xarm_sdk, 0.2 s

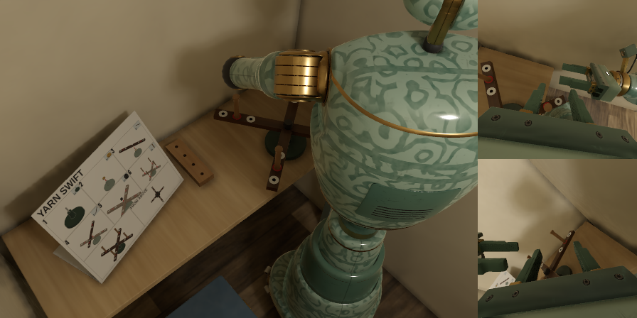R 358 -48 230, 69 72 -12, 53 -61 -59, 62. L 321 13 297, 44 -40 -80, -68 -74 0, 46. Base. Camera -690 325 1261, 60 4 -80, 7 -100 0
right.set_servo_cartesian([358.1, -47.8, 229.9, -101.3, -52.7, -34.7])
right.set_gripper_position(476)
left.set_servo_cartesian([320.5, 12.9, 296.8, 179.7, -36.5, -42.3])
left.set_gripper_position(355)
base.move(0.0, 0.0, 0.0)

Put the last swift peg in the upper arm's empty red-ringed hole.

right.set_servo_cartesian([357.9, -47.5, 229.9, -101.4, -52.7, -34.7])
left.set_servo_cartesian([325.2, 7.1, 304.5, 179.6, -36.6, -42.3])
